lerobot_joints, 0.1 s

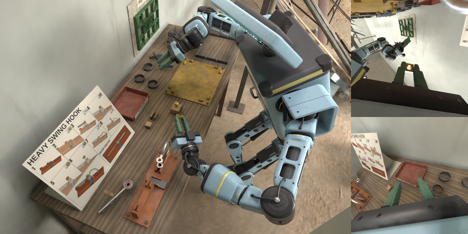R joints 109 61 -71 134 -136 75 71, 538 -219 226, 80 14 -58, 11 -99 -9, 44. L joints 99 60 -91 108 22 41 32, 492 115 201, 14 -97 20, 92 20 33, 21. Torso joints 382. Base. Camera 604 755 1001, -9 -63 -77, -99 14 1
{"right_j1.pos": 108.6, "right_j2.pos": 60.6, "right_j3.pos": -71.2, "right_j4.pos": 134.3, "right_j5.pos": -135.5, "right_j6.pos": 75.4, "right_j7.pos": 71.4, "right_grip.pos": 40, "left_j1.pos": 98.6, "left_j2.pos": 59.7, "left_j3.pos": -91.2, "left_j4.pos": 107.5, "left_j5.pos": 22.1, "left_j6.pos": 40.8, "left_j7.pos": 31.7, "left_grip.pos": 19, "t1.pos": 382.1, "forward.pos": 0.0, "left.pos": 0.0, "turn_left.pos": 0.0}

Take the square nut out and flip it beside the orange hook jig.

{"right_j1.pos": 110.5, "right_j2.pos": 52.2, "right_j3.pos": -70.8, "right_j4.pos": 132.9, "right_j5.pos": -134.6, "right_j6.pos": 79.1, "right_j7.pos": 73.7, "right_grip.pos": 40, "left_j1.pos": 93.9, "left_j2.pos": 56.2, "left_j3.pos": -86.7, "left_j4.pos": 107.7, "left_j5.pos": 30.8, "left_j6.pos": 38.3, "left_j7.pos": 28.9, "left_grip.pos": 0, "t1.pos": 382.9, "forward.pos": 0.0, "left.pos": 0.1, "turn_left.pos": 0.0}
